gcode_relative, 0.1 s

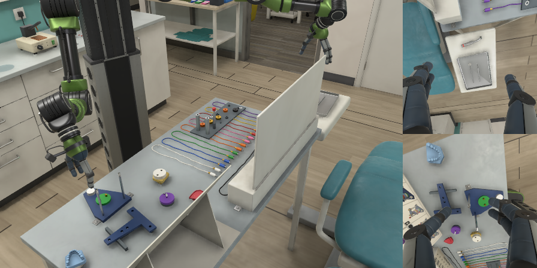R 573 -380 199, 0 1 -100, -98 -17 0, 67, tips 0 -43 145, 12 42 147, -12 42 146. L 472 757 294, -1 0 -100, -99 -10 1, 126, tips 0 75 145, 12 -74 147, -12 -74 147. Base. Camera 1492 -518 909, -71 44 -55, 55 83 -3

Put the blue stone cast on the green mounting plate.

T1 G91 G1 X20.3 Y-15.9 Z-1.6 A0.1 B0.0 C-1.9 S67.1
